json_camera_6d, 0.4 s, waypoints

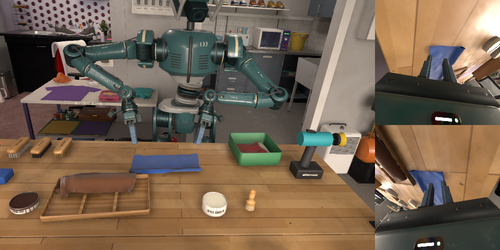R -224 69 1091, 16 99 -5, -10 7 99, 18. L 44 73 1125, -27 96 -12, 19 -7 -98, 26. Base. Camera 604, 6 -90 -43
{"right": {"position": [-0.224, 0.069, 1.091], "rotation": [-0.982, 0.157, -0.110, -0.100, 0.068, 0.993], "gripper": 0.018}, "left": {"position": [0.044, 0.073, 1.125], "rotation": [0.945, 0.286, 0.159, 0.186, -0.067, -0.980], "gripper": 0.026}, "base": [0.000, 0.000, 0.000]}

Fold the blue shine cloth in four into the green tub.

{"right": {"position": [-0.229, 0.045, 1.080], "rotation": [-0.984, 0.152, -0.091, -0.096, -0.024, 0.995], "gripper": 0.019}, "left": {"position": [0.047, 0.043, 1.098], "rotation": [0.935, 0.132, 0.329, 0.322, 0.073, -0.944], "gripper": 0.032}, "base": [0.000, 0.000, 0.000]}
